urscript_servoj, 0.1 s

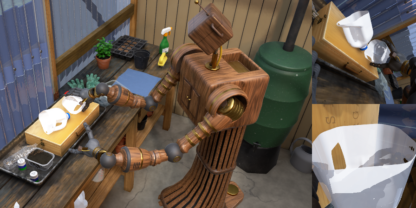R joints 28 4 96 -29 -85 30, 694 -392 167, 54 -55 -63, 52 -37 77, 121, tips 0 -73 145, 23 67 148, 0 65 148, -23 64 148. L joints 41 -3 61 -104 69 -109, 755 -11 219, 36 -93 -11, -49 -29 82, 126, tips 0 76 145, 23 -74 146, 0 -74 146, -23 -74 147. Torso joints 789. Camera 1010 1363 1504, -35 -72 -60, -92 38 8
servoj([0.4892, 0.0757, 1.6752, -0.5114, -1.4771, 0.5317]) # right
rq_move(11) # right
set_thumb([0.000, -0.073, 0.145]) # right
set_index([0.023, 0.067, 0.148]) # right
set_middle([0.000, 0.065, 0.148]) # right
set_ring([-0.023, 0.064, 0.148]) # right
servoj([0.7215, -0.0584, 1.0653, -1.8215, 1.2070, -1.8969]) # left
rq_move(0) # left
set_thumb([0.000, 0.076, 0.145]) # left
set_index([0.023, -0.074, 0.146]) # left
set_middle([0.000, -0.074, 0.146]) # left
set_ring([-0.023, -0.074, 0.147]) # left
set_torso([0.789])

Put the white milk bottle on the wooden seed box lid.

servoj([0.4888, 0.0762, 1.6741, -0.5112, -1.4763, 0.5326]) # right
rq_move(3) # right
set_thumb([0.000, -0.076, 0.145]) # right
set_index([0.023, 0.069, 0.148]) # right
set_middle([0.000, 0.068, 0.148]) # right
set_ring([-0.023, 0.067, 0.148]) # right
set_ring([-0.023, -0.074, 0.146]) # left
